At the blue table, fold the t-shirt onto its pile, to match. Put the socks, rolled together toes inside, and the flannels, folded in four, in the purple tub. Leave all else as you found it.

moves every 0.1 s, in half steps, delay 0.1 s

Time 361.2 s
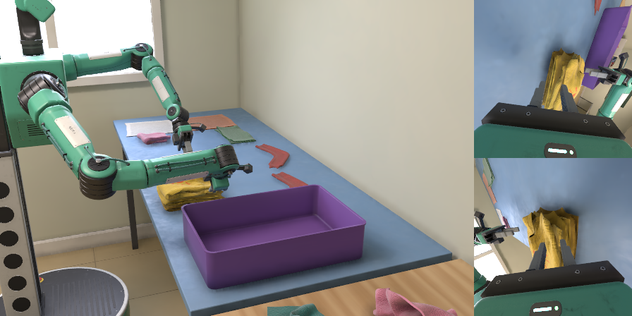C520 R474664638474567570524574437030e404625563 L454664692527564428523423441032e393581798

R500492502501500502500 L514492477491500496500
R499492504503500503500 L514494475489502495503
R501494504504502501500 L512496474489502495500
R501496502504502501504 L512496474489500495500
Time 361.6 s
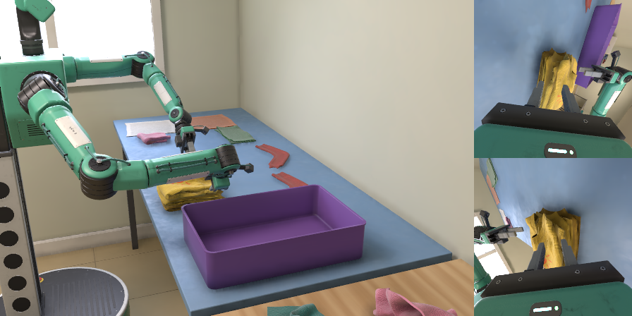C520 R475663639474565571522576439034e404625563 L457663686528557423520418446038e393590797

R499496504 L513498472491500496500
R499500506502500500500 L511502472492500498500
R498502510 L510506474494500499500
R495504513502500500503 L510510476497500497503
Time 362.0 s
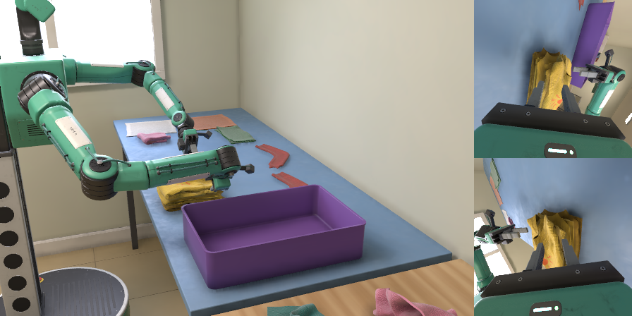C520 R476663640473564572522577440038e404626564 L460664680529552420518415451038e394599794

R494506515 L509508478497500497500
R495506513 L505510479
R495506513 L504508482
R495506513 L504506484e507512479
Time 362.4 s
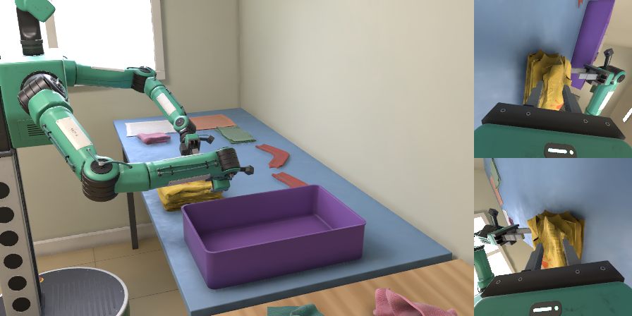C520 R475665643473563573522578441041e404628565 L462667675529551419517414452041e395604790

R495508511 L505506489e504508484
R496508509 L502506490e504512484
R496506507 L502504490498500500500e501514488
R494506507 L500502492e503512486
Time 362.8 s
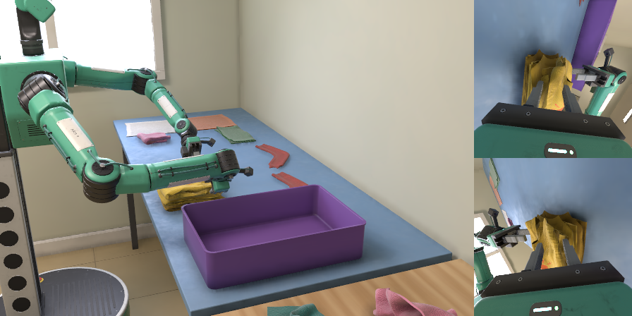C520 R474667644473563573522578441041e405629566 L464668672530550419517414453041e396605787

R495504505 L499502496e499508494
Le502508492
L498500500
hold
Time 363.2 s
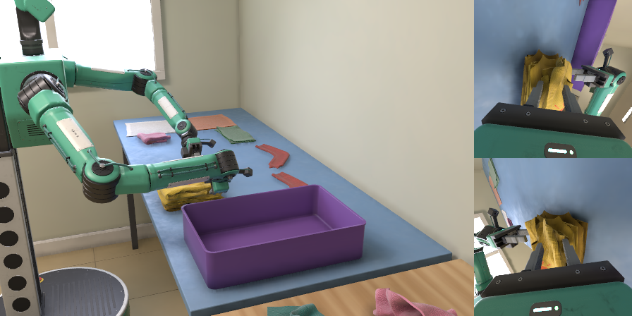C520 R474668645473563573522578441040e404629566 L464669672530550419517413453041e396605786

hold
R498500501500500500492 L498500500500500500491
hold
R497500503
L498496501
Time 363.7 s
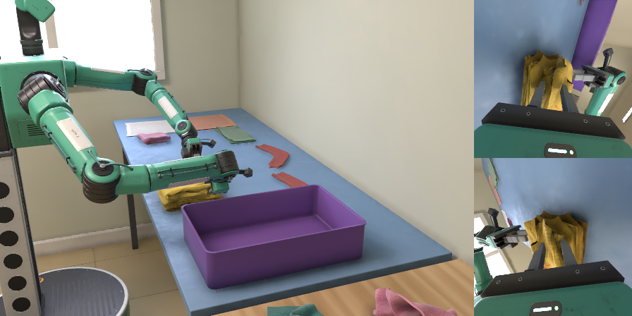C520 R474668645473563573522578441032e404629566 L464669672530550419517414453032e396605786

hold
R498496501500500500492 L498496501500500500492
R498498501
hold
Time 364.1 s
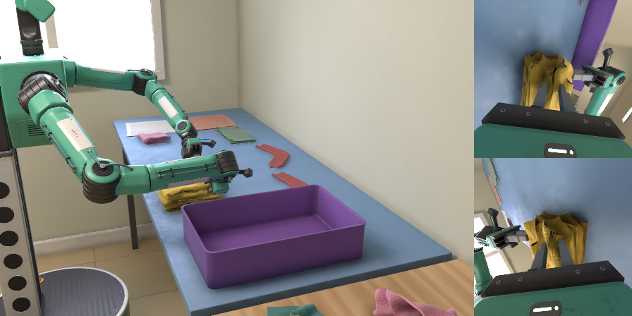C520 R474668645473563573522578441024e405629566 L464669672529550419518414453024e396605786

R498498501500500500490 L498498501500500500490
R497498503500500500490 L498498501500500498490
hold
hold
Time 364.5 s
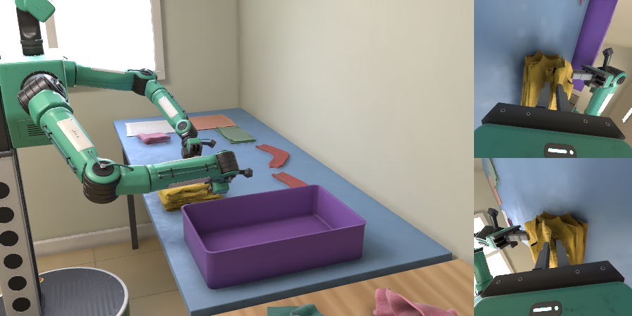C520 R474669645473563573521578441014e405630566 L464669672530550419517414453014e396605786

R498498501500500500495 L496498501500500500495
hold
hold
hold
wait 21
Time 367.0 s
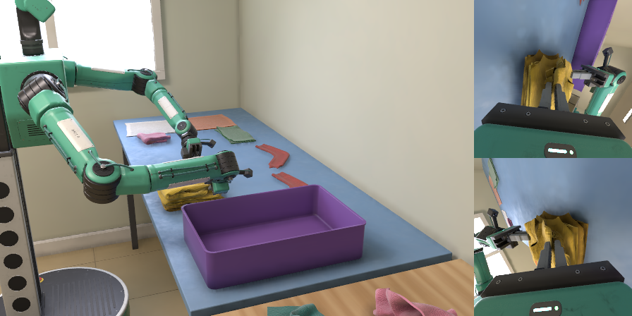C520 R474669645473563573521578441009e405630566 L464669672530550419517414453008e396605786

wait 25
R498498501500500500495 L498496501500500500492
hold
hold
hold
hold
hold
hold
hold
hold
hold
R496496499
R499496498 L497498503
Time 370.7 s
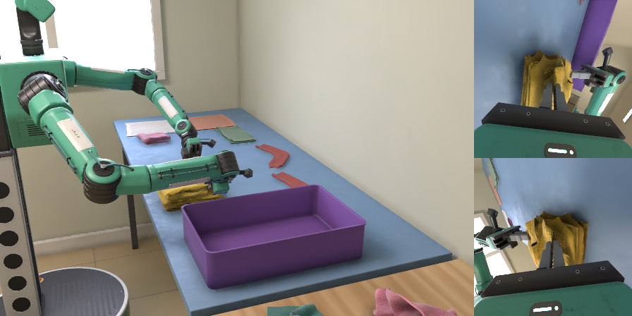C520 R474669646473563573521578441004e405630566 L464669672530550419517414453005e396605786

R499496496 L497498505
R499498498 L496498507
R499498496 L496498509
R499496496 L496498509
